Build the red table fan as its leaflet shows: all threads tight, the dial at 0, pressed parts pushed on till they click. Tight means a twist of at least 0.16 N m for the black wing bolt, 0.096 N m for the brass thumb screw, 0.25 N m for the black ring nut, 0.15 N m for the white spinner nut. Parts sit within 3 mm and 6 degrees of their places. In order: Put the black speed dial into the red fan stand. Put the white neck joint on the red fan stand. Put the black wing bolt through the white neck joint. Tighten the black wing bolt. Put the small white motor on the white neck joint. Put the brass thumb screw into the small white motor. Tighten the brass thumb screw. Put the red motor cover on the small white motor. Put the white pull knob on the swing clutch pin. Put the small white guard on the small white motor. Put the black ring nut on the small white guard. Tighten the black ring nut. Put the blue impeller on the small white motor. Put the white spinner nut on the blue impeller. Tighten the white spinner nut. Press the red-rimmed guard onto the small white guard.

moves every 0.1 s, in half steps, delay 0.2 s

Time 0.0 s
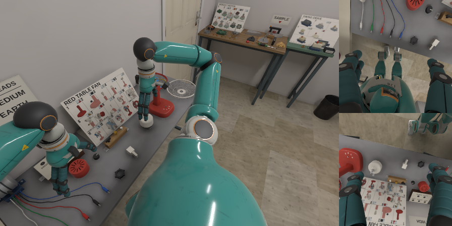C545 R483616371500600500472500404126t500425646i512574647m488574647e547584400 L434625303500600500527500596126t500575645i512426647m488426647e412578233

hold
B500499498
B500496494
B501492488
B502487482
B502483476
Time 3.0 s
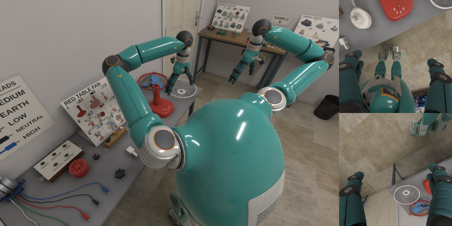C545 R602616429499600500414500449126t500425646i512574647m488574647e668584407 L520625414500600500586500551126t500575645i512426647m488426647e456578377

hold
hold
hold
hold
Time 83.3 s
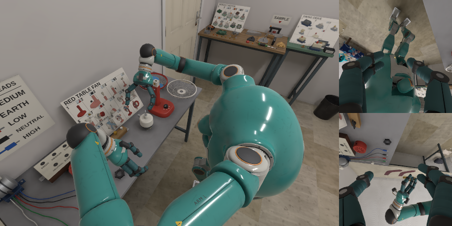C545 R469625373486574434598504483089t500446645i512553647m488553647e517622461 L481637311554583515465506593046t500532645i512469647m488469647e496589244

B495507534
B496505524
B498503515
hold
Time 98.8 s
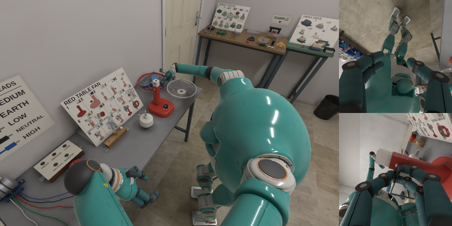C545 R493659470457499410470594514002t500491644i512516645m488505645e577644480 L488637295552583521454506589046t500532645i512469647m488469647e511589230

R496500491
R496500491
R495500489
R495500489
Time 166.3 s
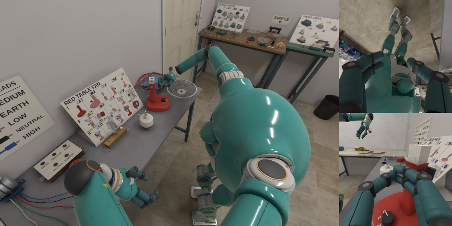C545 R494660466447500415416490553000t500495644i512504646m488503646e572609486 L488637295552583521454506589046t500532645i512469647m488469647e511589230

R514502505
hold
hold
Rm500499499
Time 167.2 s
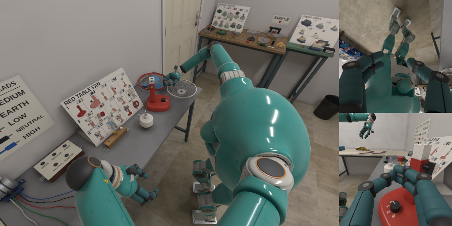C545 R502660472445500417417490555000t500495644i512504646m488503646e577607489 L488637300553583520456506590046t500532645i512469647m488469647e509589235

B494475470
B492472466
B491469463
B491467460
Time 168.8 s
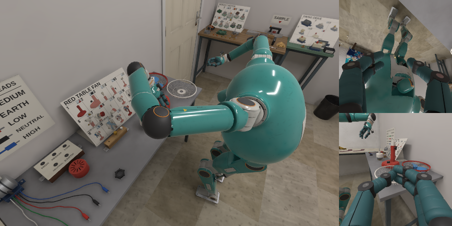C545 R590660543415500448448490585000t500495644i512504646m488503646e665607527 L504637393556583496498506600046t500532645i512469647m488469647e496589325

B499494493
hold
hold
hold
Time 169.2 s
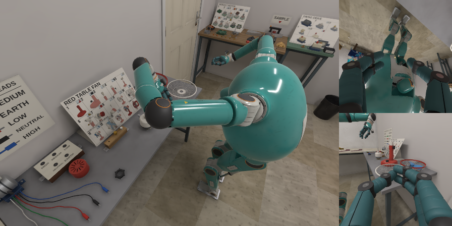C545 R596660546413499450450490586000t500495644i512504646m488503646e670607528 L507637398556583494501506600046t500532645i512469647m488469647e496589330

hold
hold
hold
hold
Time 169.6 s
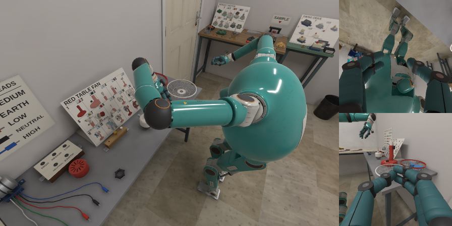C545 R596660546413500450450490586000t500495644i512504646m488503646e670607528 L506637398556583495501506600046t500532645i512469647m488469647e496589330

R466500480520492520500 L489504518523516511500t500503500i500496500m500497500
R434500461541484542500t500496501i500505501m500504501 L478510538547532523500t500505500i500495500m500495500
R421502454547482550500t500484501i500516501m500516501 L474514546552538526500
R421502454547484550500t500476501i500524501m500520500 L473512547550538528500
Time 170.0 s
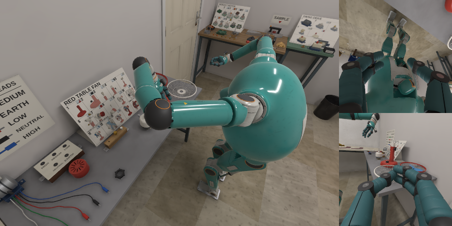C545 R588660542417494444448470580000t500495645i512504646m488504646e669613529 L504639402549587503513489599051t500534645i512467647m488467647e496590329

R421500454547488550500t500479500i500521500m500522500 L473512547550538530500
R422500455547490550500 L473514547549538533500
R421500454545490551500 L473514547549540533500
R421500454545492551500 L473514547548540534500e504514485
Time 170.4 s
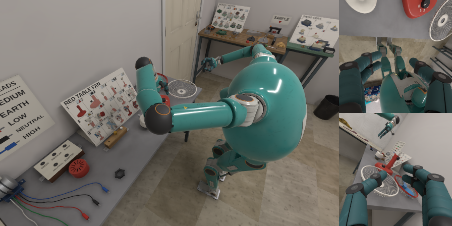C545 R571660531428487432461427556038t500471645i512527647m488526647e661627530 L498642414533591525546461580055t500537645i512465647m488464647e497593327

R420500452545494551500 L471516549546538536500e504514485
R420500452546496553500 L471516551546536538500
R418500453545496554500 L469518553546534538500
R417498452545498554500 L469518553547532540500
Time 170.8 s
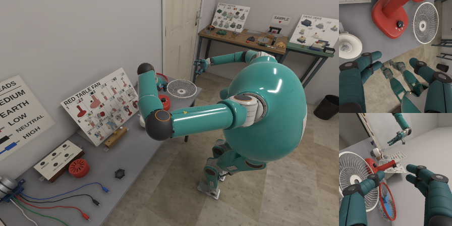C545 R551660519439485422499402519042t500469645i512529647m488529647e649639529 L490645427519583552580456541055t500537645i512465647m488464647e497597324

R418500449544500552500 L467520554546528543500
R418500449544500552500 L469520555548526544500
R416498450545500554500 L469520555546520543500
R414498451545502554500 L471522551544514540500
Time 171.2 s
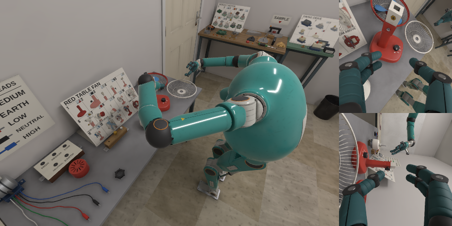C545 R535660509445488417534407491042t500469645i512529647m488529647e633648527 L484648438510567573595473512055t500537645i512465647m488464647e497606323

R416498450544502552500 L476518542536510533500
R419500450541502549500 L482514533526506525500
R427498455536502546500 L488508521517502517500
R436500460531502539500 L493504510509500508500e500510503
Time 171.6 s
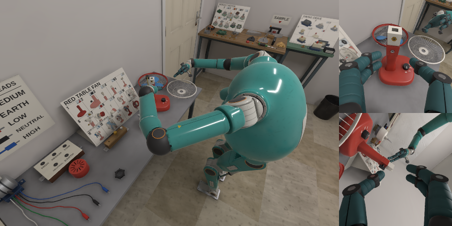C545 R514660497448495414570439461043t500469645i512529647m488529647e616651523 L478651449502545589600498499055t500537645i512465647m488464647e497618325

R450500470525502531500 L498502504e498498504
R463500477518502521500
R478498487512502513500
R488500494506500505500
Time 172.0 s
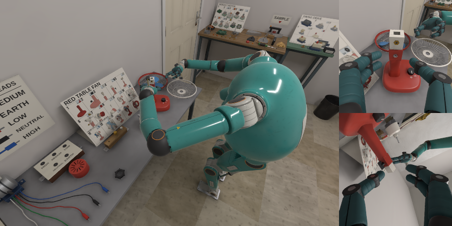C545 R504660491448499414579462453043t500469645i512529647m488529647e606652519 L478652450501543590600500499055t500537645i512465647m488464647e496619325

R495500496502500503500
hold
hold
L500500500501500502500
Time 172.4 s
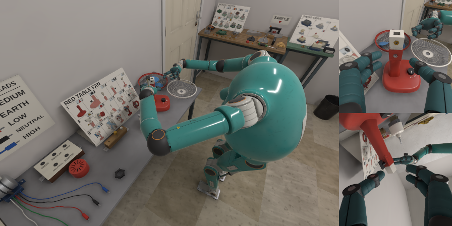C545 R503660490448500414581466451043t500469645i512529647m488529647e605652518 L478652450501543590600500499055t500537645i512465647m488464647e496619325

hold
hold
L501510522i500501500m500501500
L501520542500498497500t500496500i500503500m500503500
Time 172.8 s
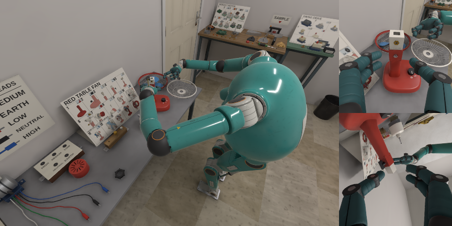C545 R503660490448500414580466451043t500469645i512529647m488529647e605652518 L477652450500542591600501500055t500537645i512465647m488464647e496619325

L502522546t500498500i500501500m500502500
L500518537500498500500t500496499i500503499m500503499
L500512527t500501500i500500499m500500499
L500508520t500501500i500499500
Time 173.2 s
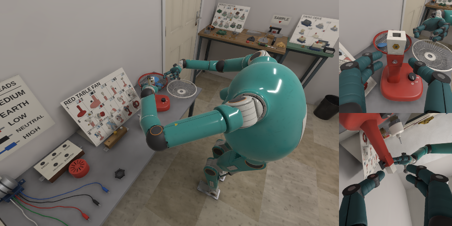C545 R503660490448500414580466451043t500469645i512529647m488529647e605652518 L478656459500542591600499500051t500534645i512467647m488466647e494622333

L499508516m500499500
L499508516
hold
hold
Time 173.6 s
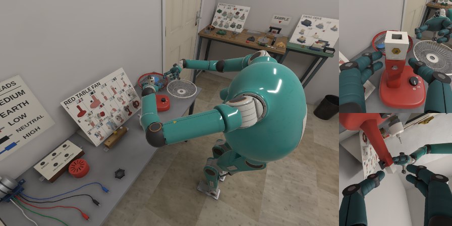C545 R503660490448500414580466451043t500469645i512529647m488529647e605652518 L478658463500542591600499501052t500535645i512466647m488466646e494624337

hold
Lt500496500i500504500m500504500
Lt500488500i500512500m500511500
Li500512500m500511500
Lt500490500i500511500m500511500
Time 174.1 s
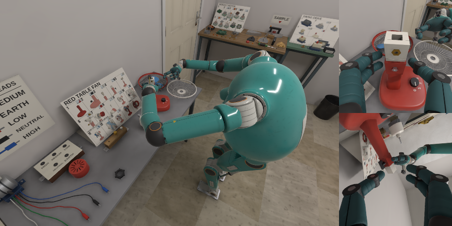C545 R503660490448500414580466451043t500469645i512529647m488529647e605652518 L478658463500542591600500501045t500531645i512469647m488470646e494624337

Lt500495499i500505499m500504500
Lt500486495i500511496m500510497
Lt500476490i500518493m500517494
Lt500475489i500519493m500519493
Lt500474489i500521493m500521493
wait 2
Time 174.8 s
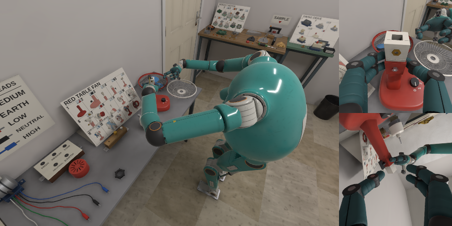C545 R503660490448500414580466451043t500469645i512529647m488529647e605652518 L478658463499542591600500501030t500523645i512476646m488476646e494624338

hold
L500496500
L500494500
L500492500
L502490499500502500500
L502490496500508500500
L503494490501516502500
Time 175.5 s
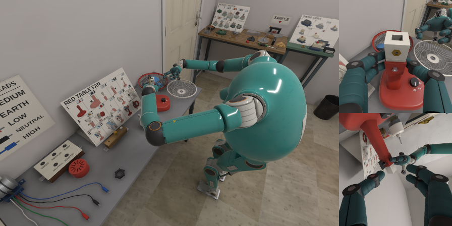C545 R503660490448500414580466451043t500469645i512529647m488529647e605652518 L478658463500543590600499500030t500523645i512477646m488476646e493623338

L508496487500526500500
L511498482500532497500
L515500479500536497500
L516502478500538500500
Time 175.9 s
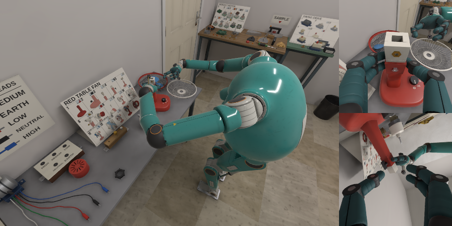C545 R503660490448500414580466451043t500469645i512529647m488529647e605652518 L479656461512543590599500486030t500523645i512477646m488476646e495630338

L515502479500538500500
L513500481500536500500
L513500483500530500500
L509500488498522501500
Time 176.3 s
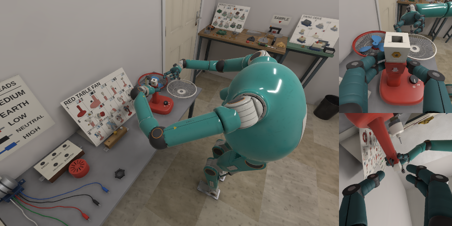C545 R503660490448500414580466451043t500469645i512529647m488529647e605652518 L482656457537542583592500460030t500524645i512477646m488477646e496635343

L505502494497512500500
L501502494
L501504494500502500500
L499506496
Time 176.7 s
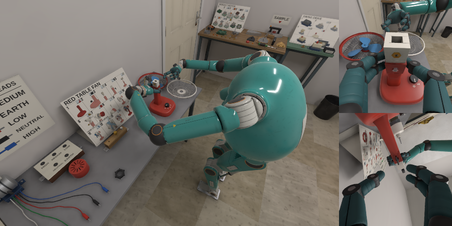C545 R503660490448500414580466451043t500469645i512529647m488529647e605652518 L484656455547542578586500448030t500523645i512477646m488477646e495635345

L500508497
hold
L499508496
L499510496
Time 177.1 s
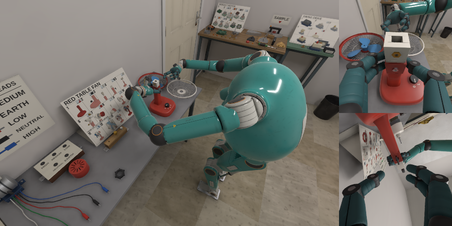C545 R503660490448500414580466451043t500469645i512529647m488529647e605652518 L484657455548541578585500448030t500523645i512476646m488477646e495635345

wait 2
L501506502496500501500
L504504509
L504504509495500504500
L504504505495500504500
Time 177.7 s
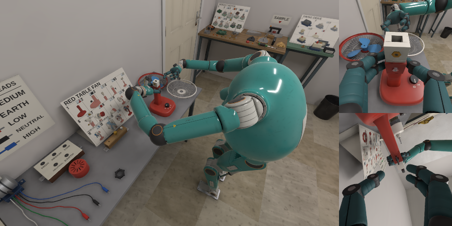C545 R503660490448500414580466451043t500469645i512529647m488529647e605652518 L485657456547541578585500448030t500524645i512477646m488477646e495635346

L501502504495500504500
L502504506494500502500
L502504506494500502500
L501502504495500504500
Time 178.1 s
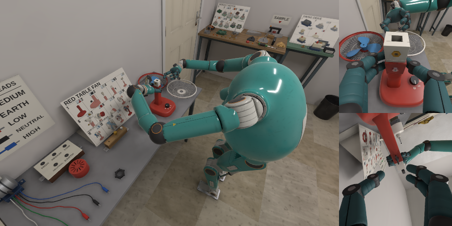C545 R503660490448500414580466451043t500469645i512529647m488529647e605652518 L486657457547545576585500448030t500524645i512477646m488477646e495634347

R500500500 L501502502
L501502502498500501500
hold
hold
